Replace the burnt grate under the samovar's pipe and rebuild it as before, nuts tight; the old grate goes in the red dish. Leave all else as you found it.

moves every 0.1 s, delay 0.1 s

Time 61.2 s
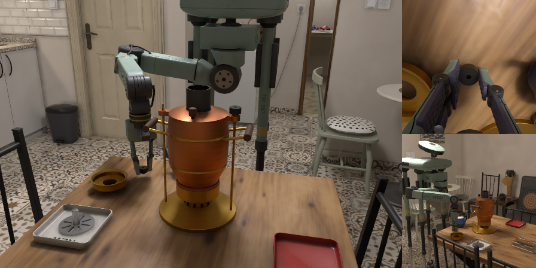C521 R459621503500600500595500532026e437553590

R500506500
R500502500500500501511
hold
R500500500500500500500
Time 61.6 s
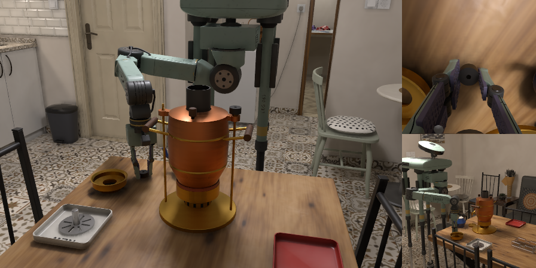C521 R459624503500600500595500532028e437554590

hold
hold
hold
R500488500
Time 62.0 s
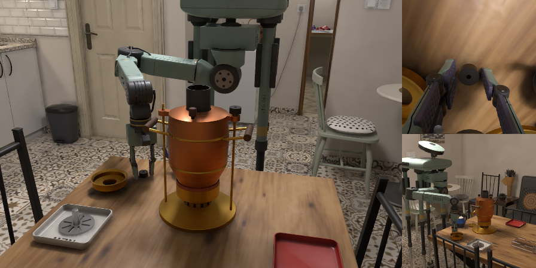C521 R459624503500600500595500532037e437554590

R500475500500501500500
R500461500500506500500
R500453500500513500500
R499447500500519500500
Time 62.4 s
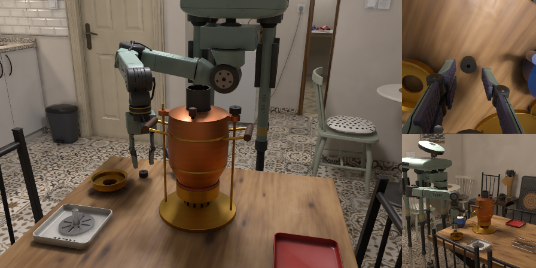C521 R459609503500600500597500523037e439546591

R500446500500523500500
R500447500500525500500
R500445500501526500500
R501446499501526499500e508478496
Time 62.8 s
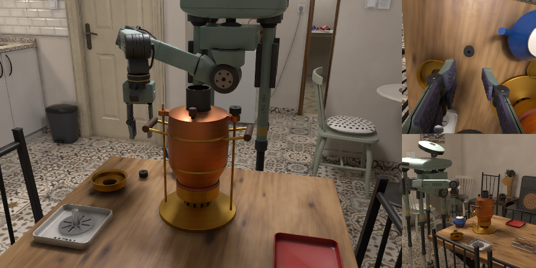C521 R459586503499600500599501488037e443533592

R504445498500527499500e504487492
R509448496500529500500e501494486
R515449494500531500500e501494479
R523455490501533500500e503491473
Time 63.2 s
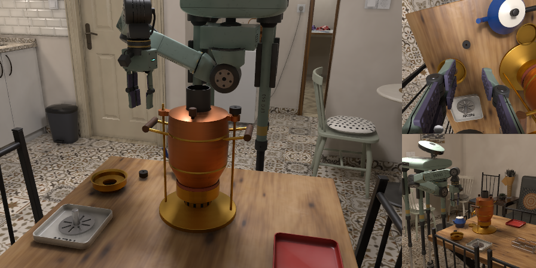C521 R463563502500600499586500449037e444528586

R531460486501534500500e505489468
R539469483501533500500e508486466
R545477481500531500500e510487465
R548485480500529500500e512486465
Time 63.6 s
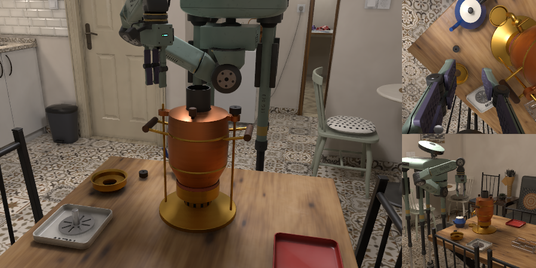C521 R479549495500600500552500415037e448522573

R549491480500527500500e516481470
R549494479500527500500e518482469
R549495478500526499500e515494460
R548496473500526499500e516500454
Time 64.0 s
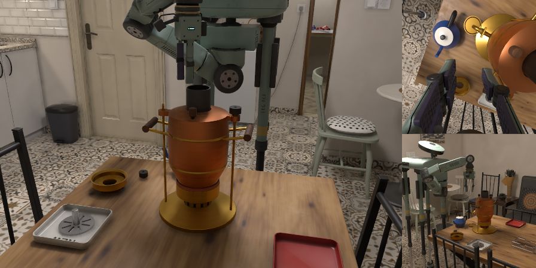C521 R500546487500600501516501401037e455516558

R545498469499525500500e519502452
R540499464499524500500e525497456
R534500459499523499500e530492462
R526501453499521500500e530499460
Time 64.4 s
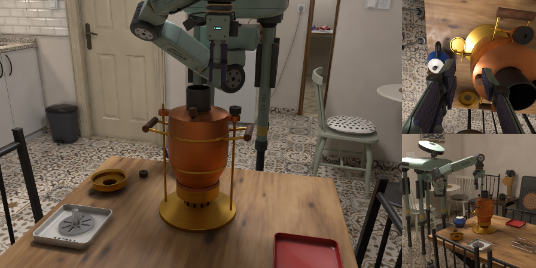C521 R515545474500600501485501401037e462516543

R519503453499518500500e528508458
R512505460500513500500e523508467
R507504469499509500500
R502502483499505500500
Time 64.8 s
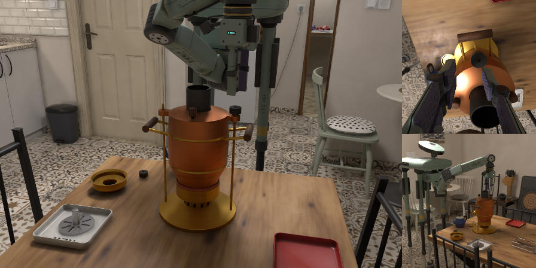C521 R523546457500600501462501407037e475517527

hold
hold
hold
R500508499
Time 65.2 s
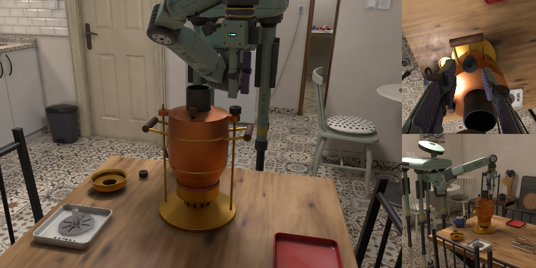C521 R524546454500600500460500409037e477517524

R500516499
R499519499
R499516500
R499514500
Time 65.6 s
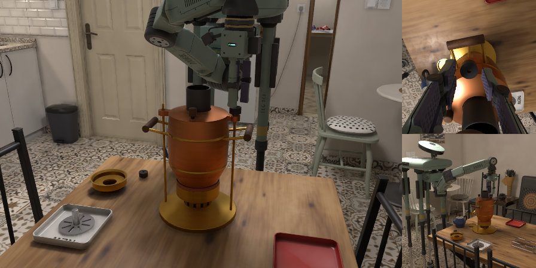C521 R523553453500600500460500409037e475520524

R500511500
R500507500
R500502500500500500481
hold
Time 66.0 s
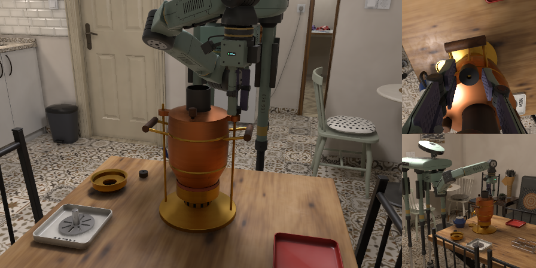C521 R523556454500600500460500408037e474521524

hold
hold
hold
hold
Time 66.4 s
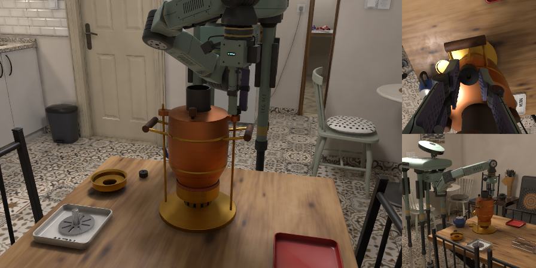C521 R523556453500600500460500409027e474521524

hold
hold
R500500500500496500500
R500500500500475500500
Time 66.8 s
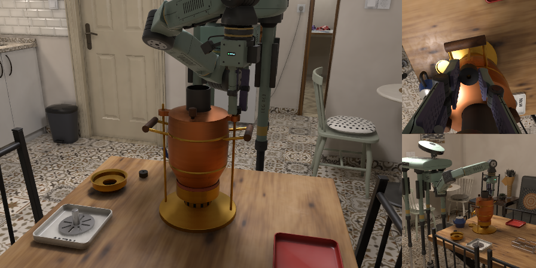C521 R523556453500600500462500408026e474521524

R500500500500452500500
R500500500500440500500
R500500501500438500500e497518491
R500500501500438499500
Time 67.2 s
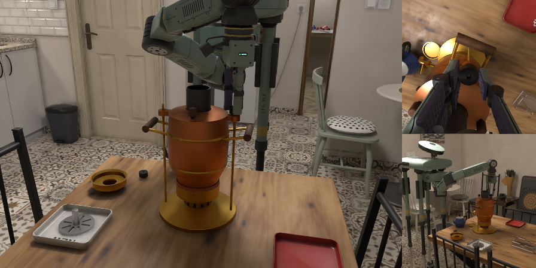C521 R523556453500600500526500404026e473525522

R500500501500439499500
R500500501500438500500e499505498
R500500501500438500500e499501500
R500500501500438500500e499500501
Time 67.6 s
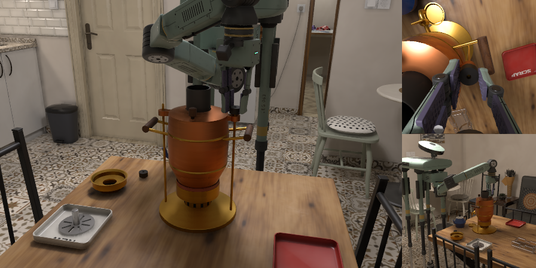C521 R523556453500600500595500470026e473530519

R500500501500438500500e499499501
R499500501500438500500
R499500501500438500500e500499500
R499500501500439500500
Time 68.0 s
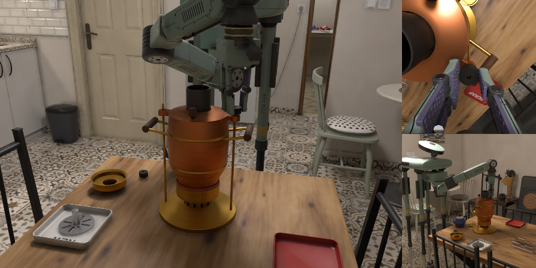C521 R524556453500600500583500556026e472531519

R499500501500438500500e500501500
R499500500500439500500e500497502
R499500500500438500500
R499500500500439500500e500497501
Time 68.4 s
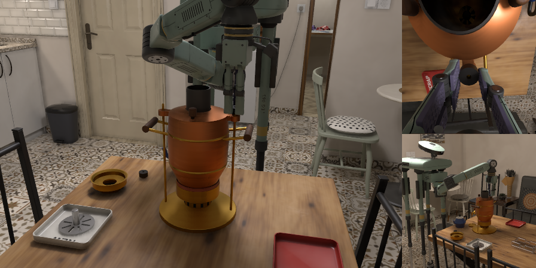C521 R524556453500600500508500600026e472531519

R499500500500438500500
R499500500500438500500e500499500
R499500500500438500500e500498501
R499500500500438500500
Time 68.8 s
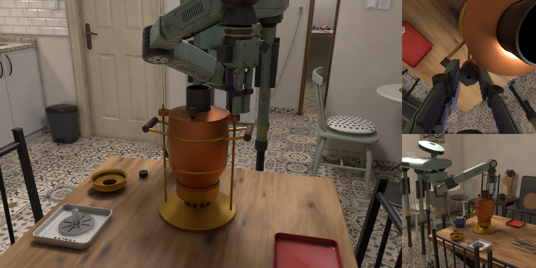C521 R523556454500600500435500576026e472531519

R499500500499439500500e500497502
R500500500499439500500
R500500500499442500511
R500500500500464500500
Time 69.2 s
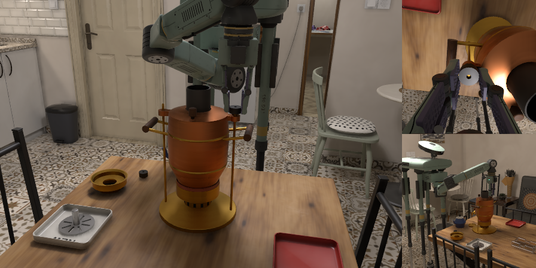C521 R523556454500600500400500497026e472531519

R500500500500486500500
hold
R500500500500504500500
R500500500500525500500
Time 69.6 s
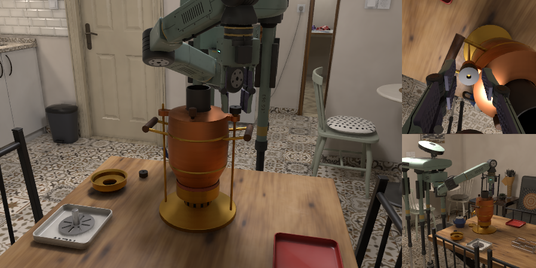C521 R523556454500600500403500477037e473533518

R500500500500547500500
R500500500500559500500
R500499500500562500500e501483509
R500500500500563500500
